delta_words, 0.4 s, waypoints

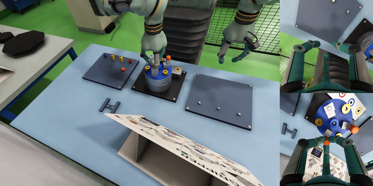R 18 420 469, 0 100 0, 94 0 -33, 12, tips 0 -13 145, 12 7 145, -13 8 145. L 306 412 466, 0 100 0, -83 0 -56, 39, tips 0 28 147, 24 -14 147, -24 -14 147. Base. Camera 590, -8 79 60, 99 10 0

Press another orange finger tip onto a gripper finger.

R down 15 ccw 10 close 1t500521487i473486480m528484478 L right 0 open 1i500500500m500500500
